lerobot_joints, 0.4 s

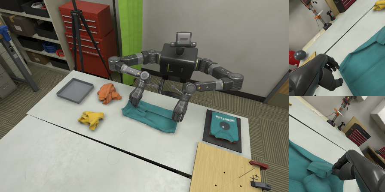R joints 111 56 -87 129 42 -93 89, 552 -231 82, 24 -8 -97, 92 -30 26, 0, tips 15 40 125, 22 50 125, 5 50 125, -12 47 122, -28 49 109. L joints 128 33 -102 107 70 -64 65, 588 63 97, 4 -1 -100, -96 27 -4, 30, tips 15 -24 124, 21 -69 125, 4 -69 125, -13 -70 122, -28 -72 109. Torso joints 101. Base. Camera 1304 6 1026, -66 -16 -73, -25 97 2
{"right_j1.pos": 110.7, "right_j2.pos": 55.7, "right_j3.pos": -87.5, "right_j4.pos": 129.1, "right_j5.pos": 42.5, "right_j6.pos": -92.9, "right_j7.pos": 88.7, "right_grip.pos": 0, "right_thumb_x.pos": 14.9, "right_thumb_y.pos": 40.0, "right_thumb_z.pos": 124.9, "right_index_x.pos": 22.1, "right_index_y.pos": 49.6, "right_index_z.pos": 125.5, "right_middle_x.pos": 4.9, "right_middle_y.pos": 49.7, "right_middle_z.pos": 125.4, "right_ring_x.pos": -12.4, "right_ring_y.pos": 47.1, "right_ring_z.pos": 121.9, "right_little_x.pos": -28.0, "right_little_y.pos": 48.6, "right_little_z.pos": 109.4, "left_j1.pos": 128.1, "left_j2.pos": 33.4, "left_j3.pos": -102.4, "left_j4.pos": 107.0, "left_j5.pos": 70.4, "left_j6.pos": -64.1, "left_j7.pos": 65.2, "left_grip.pos": 31, "left_thumb_x.pos": 15.1, "left_thumb_y.pos": -24.0, "left_thumb_z.pos": 124.3, "left_index_x.pos": 21.1, "left_index_y.pos": -68.8, "left_index_z.pos": 125.3, "left_middle_x.pos": 4.2, "left_middle_y.pos": -69.4, "left_middle_z.pos": 125.1, "left_ring_x.pos": -13.0, "left_ring_y.pos": -70.3, "left_ring_z.pos": 121.8, "left_little_x.pos": -27.6, "left_little_y.pos": -71.8, "left_little_z.pos": 109.0, "t1.pos": 101.4, "forward.pos": 0.0, "left.pos": 0.0, "turn_left.pos": 0.0}

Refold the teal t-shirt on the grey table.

{"right_j1.pos": 110.6, "right_j2.pos": 55.7, "right_j3.pos": -87.5, "right_j4.pos": 129.2, "right_j5.pos": 42.4, "right_j6.pos": -92.9, "right_j7.pos": 88.8, "right_grip.pos": 0, "right_thumb_x.pos": 19.3, "right_thumb_y.pos": 73.4, "right_thumb_z.pos": 108.4, "right_index_x.pos": 18.6, "right_index_y.pos": 30.6, "right_index_z.pos": 116.8, "right_middle_x.pos": 5.0, "right_middle_y.pos": 40.7, "right_middle_z.pos": 120.5, "right_ring_x.pos": -12.4, "right_ring_y.pos": 47.8, "right_ring_z.pos": 121.9, "right_little_x.pos": -27.9, "right_little_y.pos": 48.5, "right_little_z.pos": 109.4, "left_j1.pos": 126.4, "left_j2.pos": 30.8, "left_j3.pos": -104.5, "left_j4.pos": 104.0, "left_j5.pos": 64.7, "left_j6.pos": -64.6, "left_j7.pos": 72.3, "left_grip.pos": 32, "left_thumb_x.pos": 15.2, "left_thumb_y.pos": -23.8, "left_thumb_z.pos": 124.5, "left_index_x.pos": 21.1, "left_index_y.pos": -69.2, "left_index_z.pos": 125.7, "left_middle_x.pos": 3.8, "left_middle_y.pos": -69.2, "left_middle_z.pos": 125.3, "left_ring_x.pos": -13.1, "left_ring_y.pos": -70.3, "left_ring_z.pos": 121.9, "left_little_x.pos": -27.3, "left_little_y.pos": -71.5, "left_little_z.pos": 108.8, "t1.pos": 101.8, "forward.pos": 0.1, "left.pos": -0.2, "turn_left.pos": 0.0}
